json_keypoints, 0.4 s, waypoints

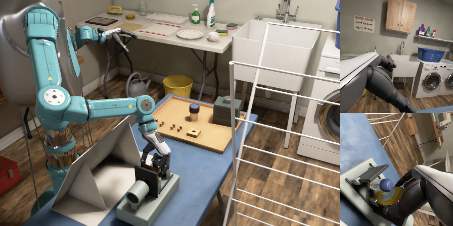R 324 -557 142, -39 -11 -91, 71 -67 -22, 35, tips 15 14 124, 15 81 125, 6 45 63. L 410 167 331, 77 -34 -54, -55 -78 -30, 96, tips 15 12 123, 21 -106 124, 4 -106 125. Base. Camera 123 -1422 909, 25 82 -52, 96 -29 0
{"right": {"points": [370.6, -543.2, 251.4, 304.3, -538.6, 147.8, 343.0, -575.3, 135.8], "thumb": [15.0, 13.5, 124.0], "index": [14.9, 81.0, 125.4], "middle": [6.3, 45.3, 62.6]}, "left": {"points": [317.1, 207.6, 396.4, 377.6, 121.8, 314.2, 441.5, 212.3, 348.8], "thumb": [15.1, 11.9, 123.1], "index": [21.2, -105.6, 124.3], "middle": [4.1, -106.2, 125.3]}, "base": [0.0, 0.0, 0.000]}

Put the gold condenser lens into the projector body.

{"right": {"points": [370.6, -543.5, 243.7, 309.6, -544.1, 138.5, 337.7, -570.6, 129.8], "thumb": [15.8, 26.7, 122.8], "index": [16.1, 66.8, 124.4], "middle": [6.3, 45.4, 62.7]}, "left": {"points": [317.0, 207.7, 396.3, 377.5, 121.9, 314.2, 441.5, 212.4, 348.7]}, "base": [-0.2, -0.2, 0.000]}
